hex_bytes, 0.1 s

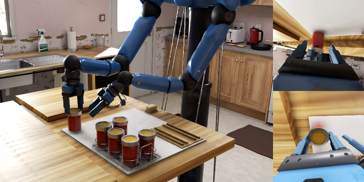R -290 550 1441, 0 100 0, 65 0 76, 69. L -207 562 1457, -72 69 -14, 19 0 -98, 76. Base. Camera 669, 0 30 95, 100 -1 0

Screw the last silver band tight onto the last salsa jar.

7FD7F88058047FFAAB5DE80780684280080080030A800800800
